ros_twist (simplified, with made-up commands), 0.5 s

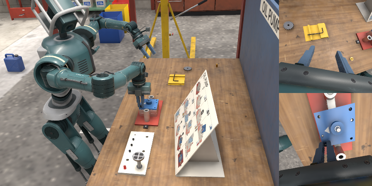R 411 -75 937, 0 0 -100, 100 1 0, 8. L 409 347 1034, 58 -27 -77, -43 -91 0, 59. Base. Camera 679 -1291 1743, -19 84 -51, 98 17 -8

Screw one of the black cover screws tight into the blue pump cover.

right_twist: {linear: {x: -0.001, y: 0.001, z: 0.000}, angular: {x: -0.01, y: 0.00, z: -2.15}}
right_gripper: {position: 0.000}
left_twist: {linear: {x: 0.000, y: 0.000, z: 0.000}, angular: {x: 0.00, y: 0.00, z: 0.00}}
left_gripper: {position: 0.059}
cmd_vel: {linear: {x: 0.000, y: 0.000}, angular: {z: 0.000}}
